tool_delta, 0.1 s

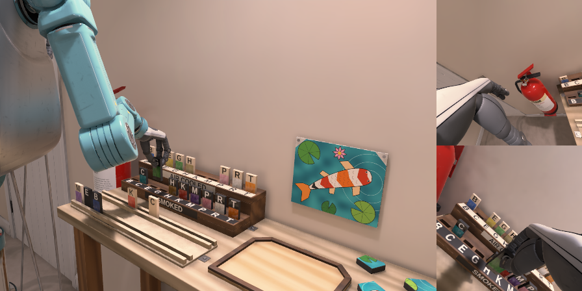R -180 340 1067, 12 98 14, 63 -18 76, 4, tips 15 36 124, 21 55 126, 5 56 125. L -501 47 1156, 0 100 0, -9 0 -100, 96, tips 15 12 123, 21 -106 124, 4 -106 125. Base. Camera 489, 1 26 97, 100 -3 0

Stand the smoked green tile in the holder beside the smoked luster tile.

R527534525500500500496t502517494i500489496m500496498 L500500500500500500500 B500500500
